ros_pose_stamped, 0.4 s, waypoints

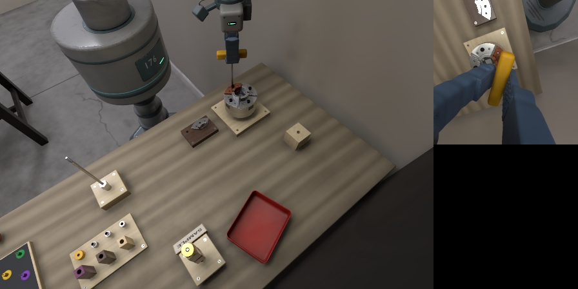R 486 -9 206, 0 1 -100, -48 88 1, 16. Base. Camera 721 -476 621, -29 42 -86, 88 47 -7
pose: {position: {x: 0.4860, y: -0.0093, z: 0.2058}, orientation: {x: -0.246, y: 0.969, z: 0.006, w: 0.002}}
gripper: {position: 0.0165}
base: {forward: 0.0000, left: 0.0000, turn_left: 0.000}

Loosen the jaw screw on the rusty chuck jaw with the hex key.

pose: {position: {x: 0.4928, y: -0.0094, z: 0.2063}, orientation: {x: 0.197, y: 0.980, z: 0.005, w: 0.006}}
gripper: {position: 0.0003}
base: {forward: 0.0000, left: 0.0001, turn_left: 0.000}
